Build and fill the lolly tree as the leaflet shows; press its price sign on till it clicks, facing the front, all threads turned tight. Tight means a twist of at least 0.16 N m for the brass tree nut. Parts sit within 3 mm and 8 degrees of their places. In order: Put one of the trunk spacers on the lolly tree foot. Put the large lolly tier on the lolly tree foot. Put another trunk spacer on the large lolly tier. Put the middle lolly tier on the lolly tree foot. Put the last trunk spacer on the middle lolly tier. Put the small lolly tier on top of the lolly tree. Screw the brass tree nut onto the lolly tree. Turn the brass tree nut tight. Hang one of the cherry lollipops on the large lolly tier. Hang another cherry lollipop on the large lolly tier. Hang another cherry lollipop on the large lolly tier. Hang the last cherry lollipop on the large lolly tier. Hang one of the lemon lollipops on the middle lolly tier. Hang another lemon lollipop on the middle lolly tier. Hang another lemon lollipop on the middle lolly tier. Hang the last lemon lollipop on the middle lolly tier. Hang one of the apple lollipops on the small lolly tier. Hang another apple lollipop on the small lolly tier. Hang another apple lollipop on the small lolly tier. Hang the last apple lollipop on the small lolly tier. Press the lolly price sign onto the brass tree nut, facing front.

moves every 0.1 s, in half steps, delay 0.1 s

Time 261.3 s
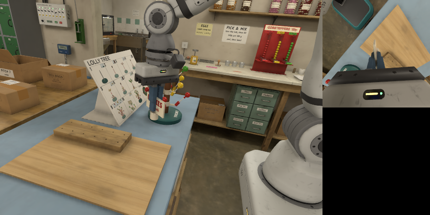C524 R503554373499600499413499450004e581451347

R539458590501532498500
R538460592501532498500
R535462593503530499500
R532464596503530499500
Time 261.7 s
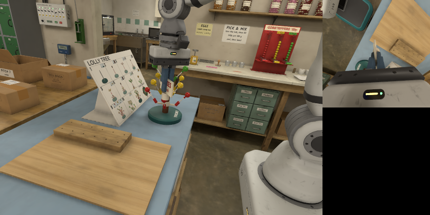C524 R510546391500600499405499470004e585451349

R531466598501530498500
R531468598500530500500
R526470600500530500500
R524470599503532499500
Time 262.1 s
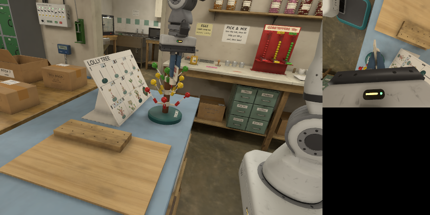C524 R516539410499600499401499490004e583451353

R519474601503532499500
R515478602503530499500
R510482602500528500500
R505484600500526500500
